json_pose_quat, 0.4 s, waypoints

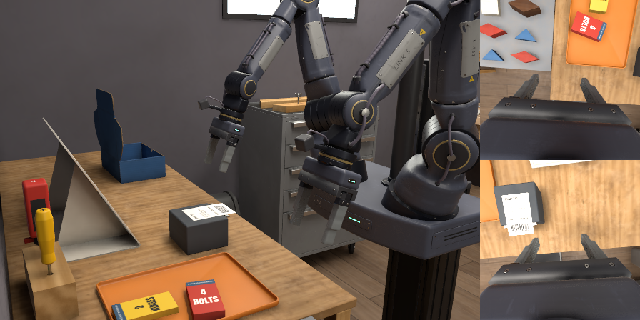R 387 -269 161, 34 0 -94, 0 -100 0, 85. L 416 201 161, 34 0 -94, 0 -100 0, 85. Base. Camera 892 804 494, -46 -85 -26, -88 47 1
{"right": {"position": [0.387, -0.269, 0.161], "rotation": [0.001, 0.985, 0.001, 0.172], "gripper": 0.085}, "left": {"position": [0.416, 0.201, 0.161], "rotation": [0.000, -0.985, 0.000, -0.173], "gripper": 0.085}, "base": [0.000, 0.000, 0.000]}

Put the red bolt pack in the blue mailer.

{"right": {"position": [0.387, -0.270, 0.161], "rotation": [0.000, 0.985, 0.001, 0.172]}, "left": {"position": [0.416, 0.200, 0.161], "rotation": [0.002, -0.985, 0.000, -0.173]}, "base": [-0.001, 0.017, 0.011]}
